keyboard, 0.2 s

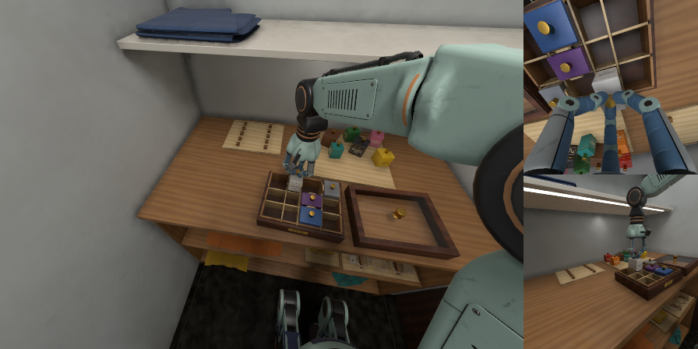R 117 436 363, 0 100 2, -51 -2 86, 8, tips 0 -13 146, 10 5 146, -10 5 146. Base. Camera 560, 0 78 62, 100 0 0

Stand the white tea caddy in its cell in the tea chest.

> f4 w1 x8
